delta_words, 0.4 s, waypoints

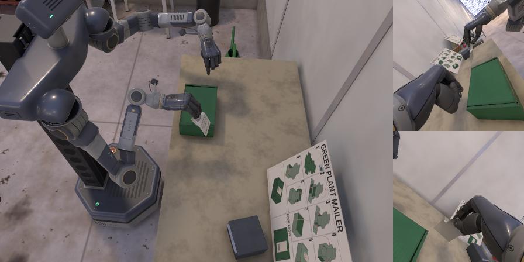R 15 907 698, 68 72 -13, 73 -69 2, 0, tips 14 42 123, 20 52 125, 4 51 125, -12 48 120, -27 50 109. L 68 937 945, 10 91 -41, -22 42 88, 0, tips 21 -44 80, 17 -48 124, 6 -43 75, -10 -40 66, -22 -39 59. Base. Camera 1119, 1 83 55, 100 -1 0

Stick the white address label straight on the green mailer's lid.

R left 17 down 24 away 96 tipnear 1 ccw 1 tipright 15t505511496i500489495m500498499r500500500l500500500 L down 1t500500500i500500500m500500500r500500500l500500500
